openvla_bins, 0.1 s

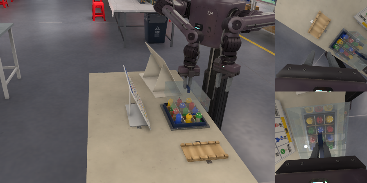R 277 -27 1479, -3 89 46, 99 -4 15, 14. L 396 -22 1220, -2 89 45, -61 -37 70, 43. Base. Camera 840, 3 -89 -46

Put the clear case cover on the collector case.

128 130 129 128 128 128 0 128 128 128 128 128 128 99 128 128 128
